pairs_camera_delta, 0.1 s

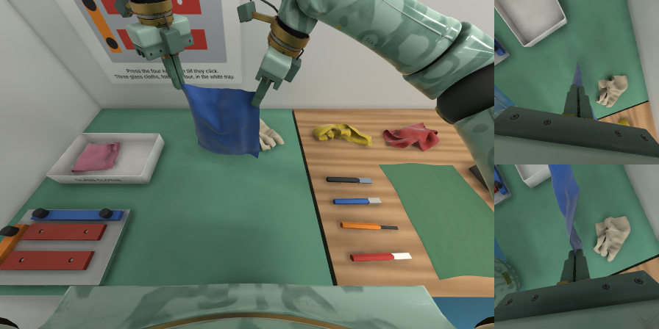R 24 -156 395, -34 48 81, 25 -79 56, 2. L -172 -206 415, 0 58 82, 67 -61 43, 2. Base. Head 0 55. Camera 1289, 0 -57 -82

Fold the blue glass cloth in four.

R: position x=-15 y=-9 z=+11 rotation rx=+0.3 ry=-0.1 rz=+0.1 grip=+1 | L: position x=-15 y=-10 z=+11 rotation rx=+0.3 ry=+0.6 rz=+0.7 grip=+4 | base forward=+0 left=+0 turn_left=+0.0 | head pan=-0.1 tilt=+0.1
